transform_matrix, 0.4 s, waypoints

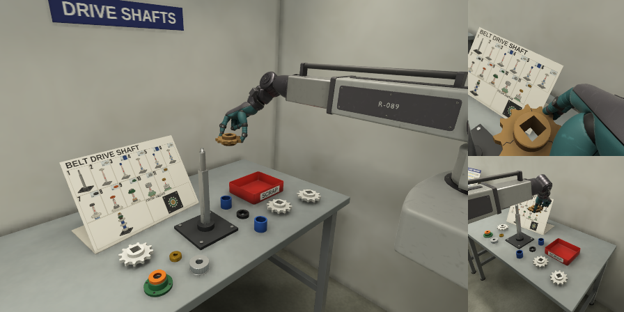R 735 161 296, -14 34 -93, 92 39 0, 72, tips 14 5 122, 24 89 123, 6 94 123, -8 29 65, -17 31 57. Base. Camera -82 680 560, 79 -51 -33, -55 -84 -1
matrix: -0.361 0.921 -0.144 0.735 0.855 0.388 0.343 0.161 0.372 0.001 -0.928 0.296; gripper: 0.072; thumb: 0.014 0.005 0.122; index: 0.024 0.089 0.123; middle: 0.006 0.094 0.123; ring: -0.008 0.029 0.065; little: -0.017 0.031 0.057
base: 0.000 0.000 0.000

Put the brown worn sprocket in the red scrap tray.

matrix: -0.230 0.969 -0.093 0.776 0.902 0.249 0.353 0.053 0.365 -0.003 -0.931 0.208; gripper: 0.057; thumb: 0.016 0.028 0.120; index: 0.023 0.075 0.124; middle: 0.006 0.083 0.123; ring: -0.008 0.029 0.063; little: -0.016 0.031 0.057
